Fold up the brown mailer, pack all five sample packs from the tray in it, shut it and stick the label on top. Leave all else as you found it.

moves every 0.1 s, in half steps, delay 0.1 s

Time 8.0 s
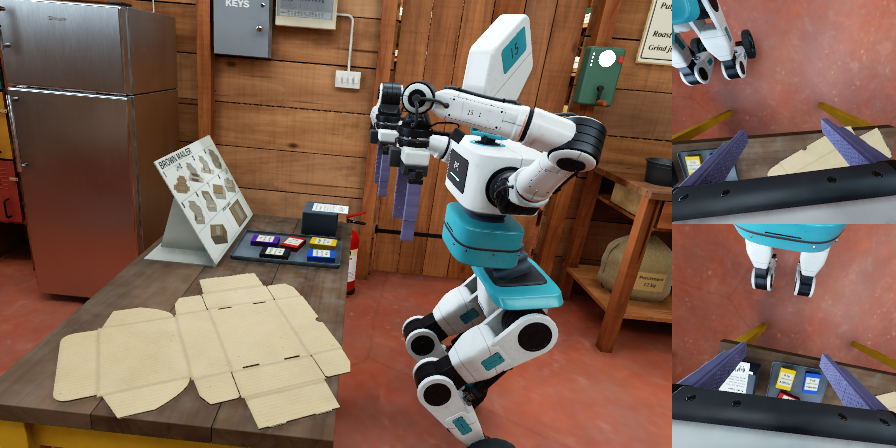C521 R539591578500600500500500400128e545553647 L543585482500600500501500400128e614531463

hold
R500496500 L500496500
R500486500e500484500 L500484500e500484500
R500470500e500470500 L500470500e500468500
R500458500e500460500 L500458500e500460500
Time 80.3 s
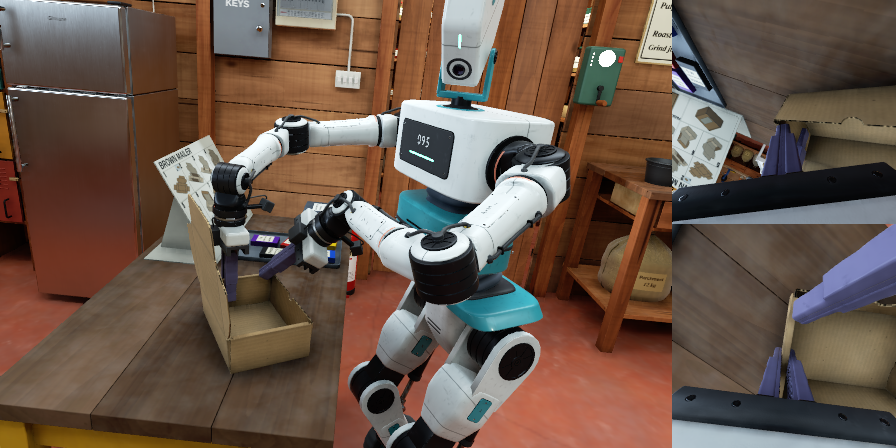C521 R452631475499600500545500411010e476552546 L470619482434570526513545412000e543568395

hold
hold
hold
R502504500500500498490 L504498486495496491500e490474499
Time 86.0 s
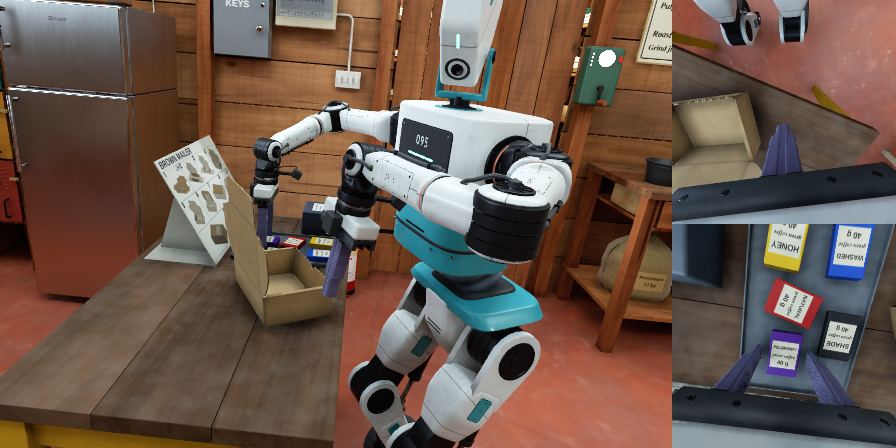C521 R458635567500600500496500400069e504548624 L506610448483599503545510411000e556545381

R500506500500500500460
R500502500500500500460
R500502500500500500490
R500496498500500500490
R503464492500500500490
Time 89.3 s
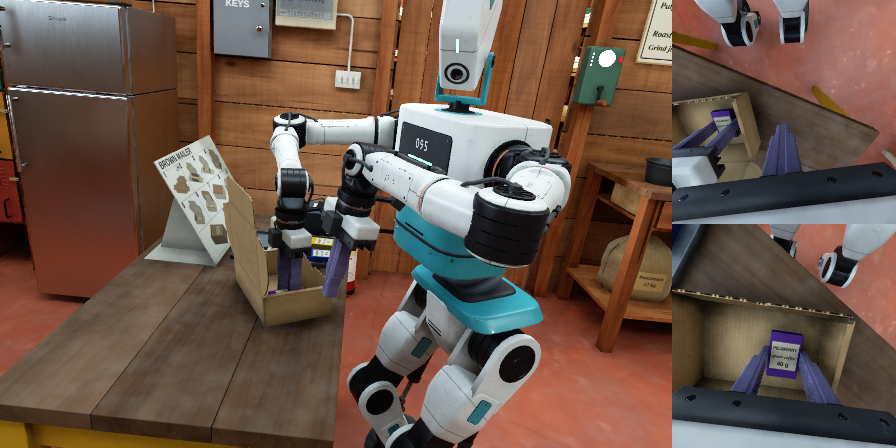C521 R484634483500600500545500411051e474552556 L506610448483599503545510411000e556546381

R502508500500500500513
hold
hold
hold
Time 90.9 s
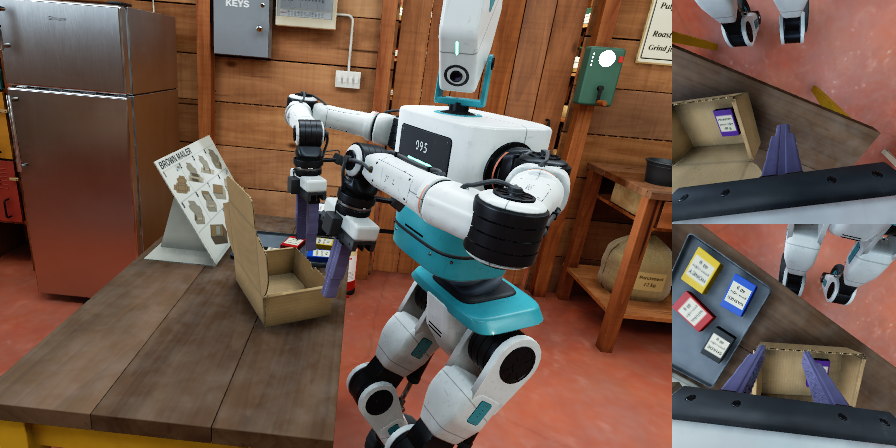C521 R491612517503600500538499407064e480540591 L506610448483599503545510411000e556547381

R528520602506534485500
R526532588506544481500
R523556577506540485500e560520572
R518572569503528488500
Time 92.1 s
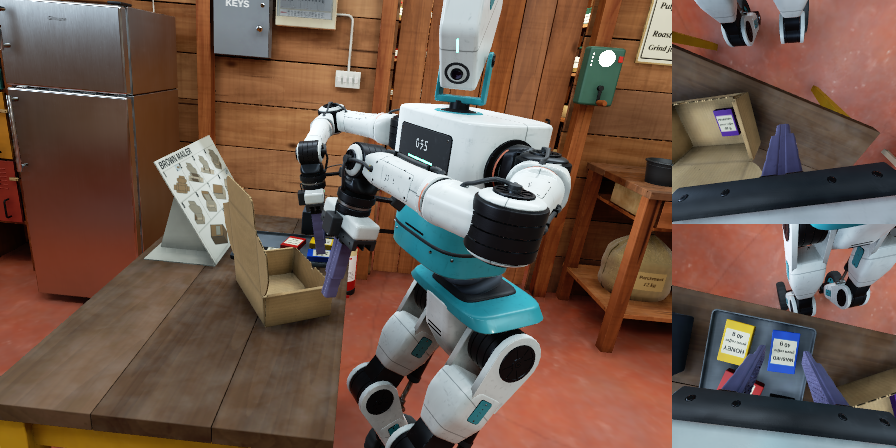C521 R500631548518598500501500400064e501549621 L506610448483599503545510411000e556546381

R500520500
R500512500500500502460
R500504500500500502460
R500500500500500500460
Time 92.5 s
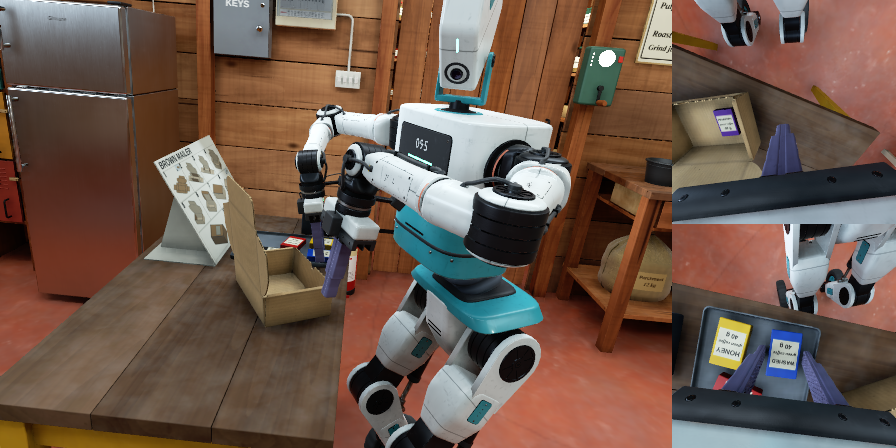C521 R500635548517599500501500400064e500550620 L506610448483599503545510411000e556546381

hold
hold
R500500500500500500460
R500494498500500500490
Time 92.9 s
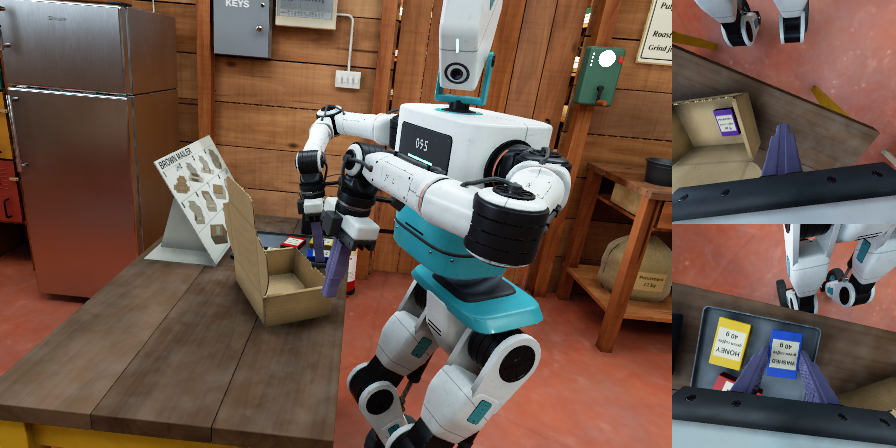C521 R500635548517599500501500400051e500550620 L506610448483599503545510411000e556546381

R497458492500498500490
R488420480500496500490
R474410451500490500500
R459418423500480498500e429466421
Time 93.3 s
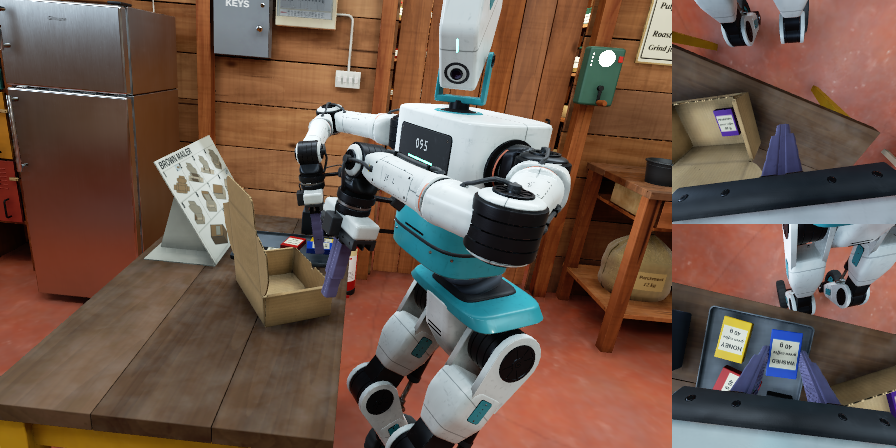C521 R499626546517599500503500400051e499548620 L506610448483599503545510411000e556546381

R452442410502464498500e419470400
R450468409500452500500e431476391
R447488401498458502500e441492386
R441500390498472502500e452498383
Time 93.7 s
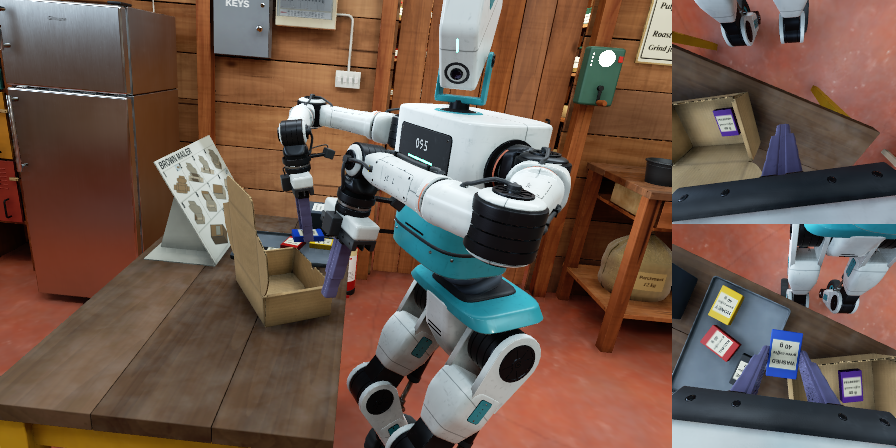C521 R489613528517598506528501404051e483542599 L506610448483599503545510411000e556546381

R438508382498480502500
R441510388498486502500
R464506431498492502500
R487504478
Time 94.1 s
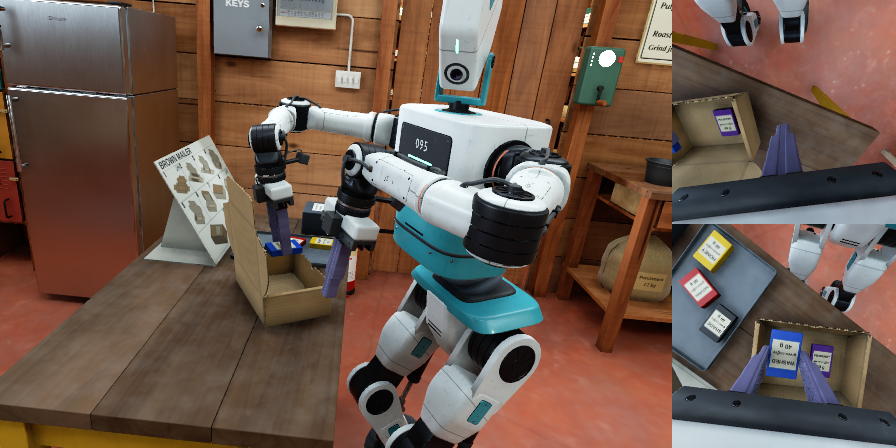C521 R476613504517598509544500410051e474542572 L506610448483599503545510411000e556546381

hold
hold
hold
hold
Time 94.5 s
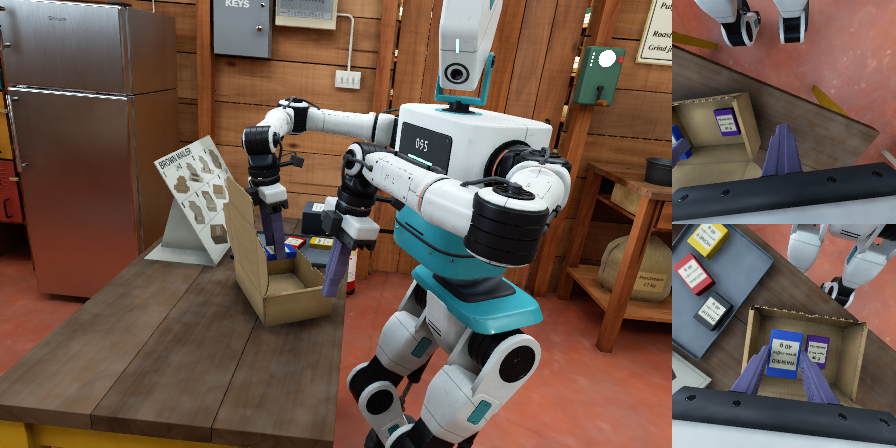C521 R474614501516598508545500411051e474543570 L506610448483599503545510411000e556546381

R500532502
R500564502
R500576500
R500570500500500502500
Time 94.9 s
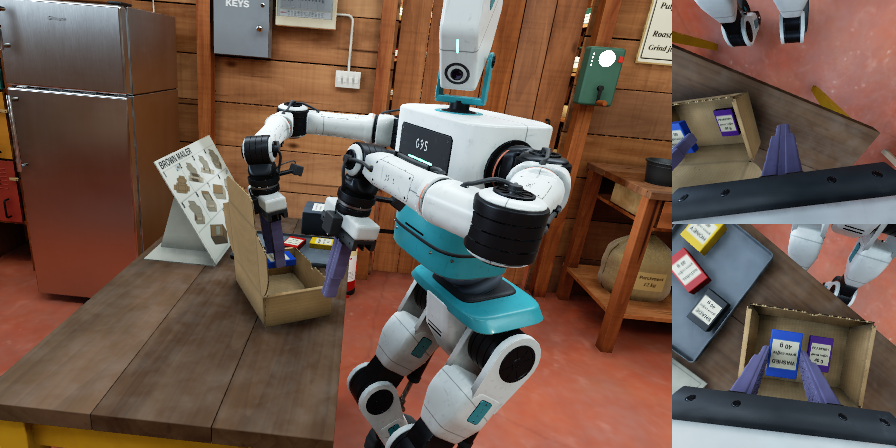C521 R474621501516598508545500411051e474546570 L506610448483599503545510411000e556546381

R500554502
R498536502
R498524500
R500516500500500500515
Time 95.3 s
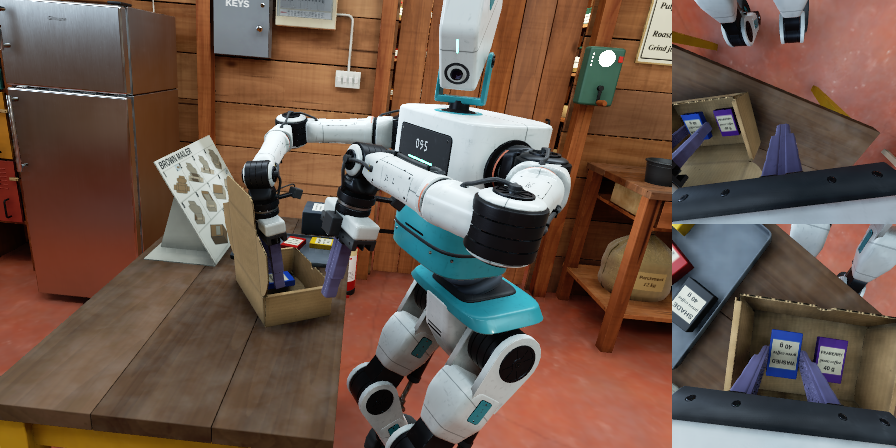C521 R474634501515599508545500411051e474553569 L506610448483599503545510411000e556546381

R500506500500500500513
hold
hold
R502492500
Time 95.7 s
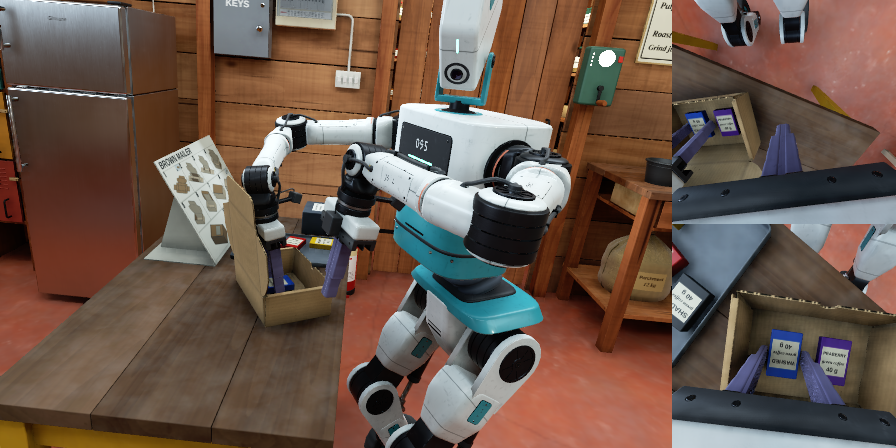C521 R474635501515599508545500411067e474553569 L506610448483599503545510411000e556546381

R502444500e498464502
R503394506
R513392540500504500500
R527420576500508500500
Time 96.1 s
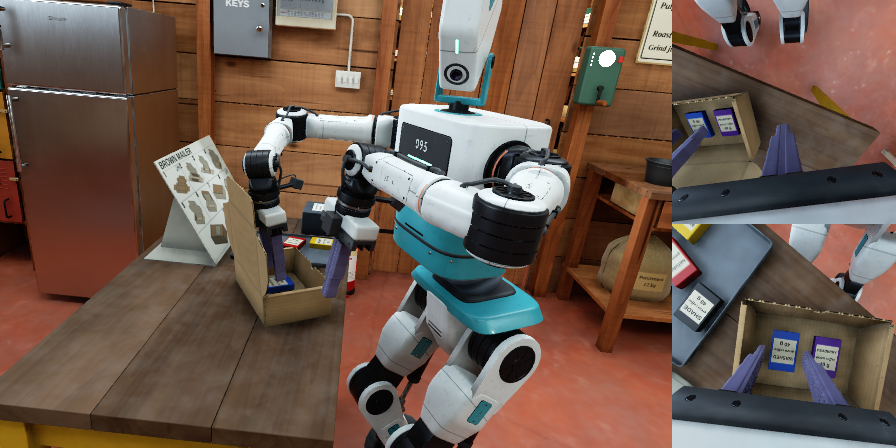C521 R475620503515599508545500411064e475544574 L506610448483599503545510411000e556546381

R538456605502510498500
R546482620502510498500
R547494625500512498500
R547498627502514498500
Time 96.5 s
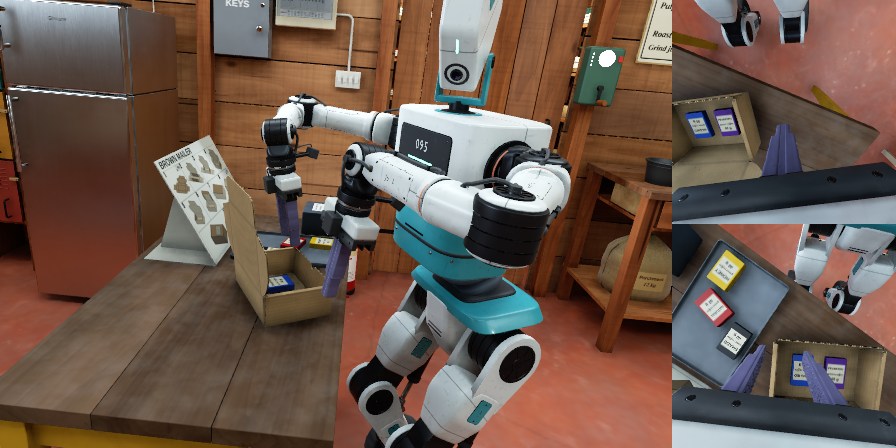C521 R482612522515599507539500408064e480542593 L506610448483599503545510411000e556546381

R546504622502522498500
R545512614502532498500
R542522606502546498500
R538534599502552498500
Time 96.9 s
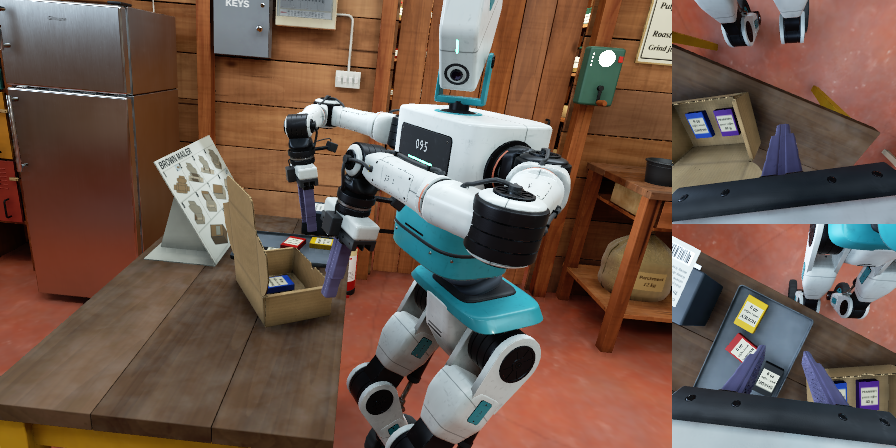C521 R494613551516599503519500402064e506546625 L506610448483599503545511411000e556546381

R535556593500544498500
R532570584502530498500
R520546551502514498500
R506514517
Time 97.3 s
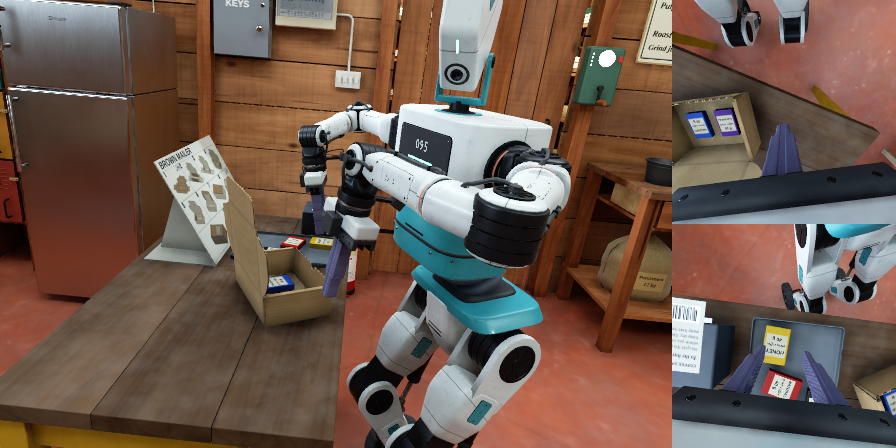C521 R500624569517599498491500400064e525548635 L506610448483599503545510411000e556546381

hold
hold
R500522500
R500542500
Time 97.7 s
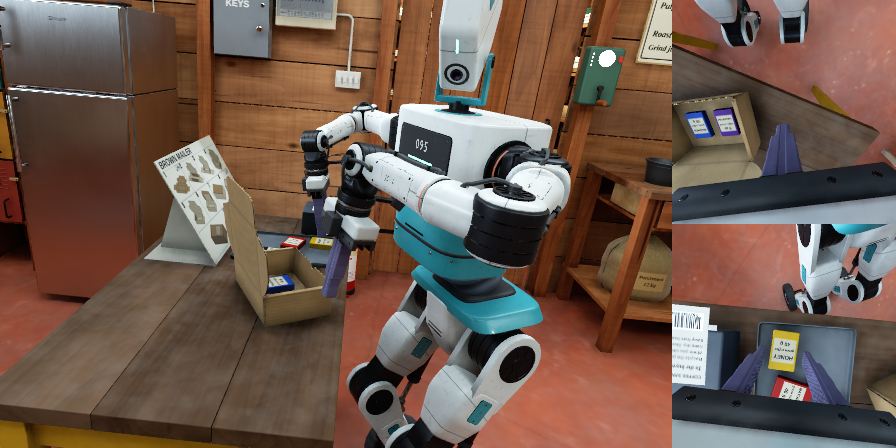C521 R501625571517598498489500401064e528548636 L506610448483599503545510411000e556546381

R500540500500502500500
R500530500
R500520498
R498510500500500502460
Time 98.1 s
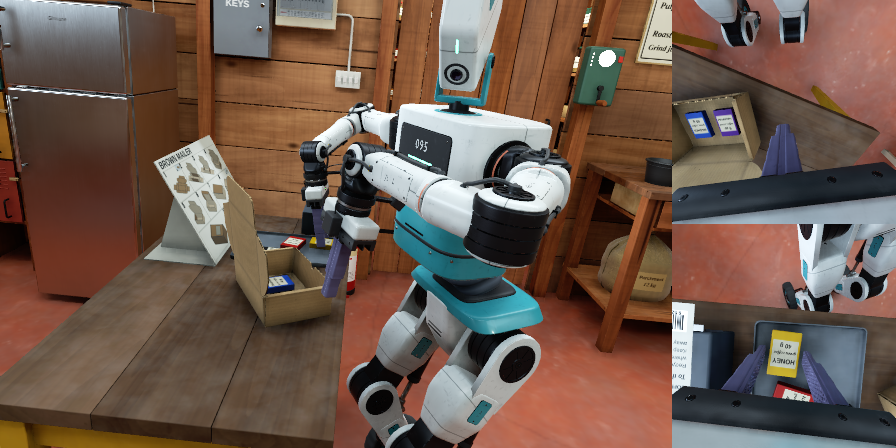C521 R501634571518598499488501401064e525548635 L506610448483599503545510411000e556546381

R500504500500500500460
R500502500500500500460
R500500500500500500460
R500500500500500500490
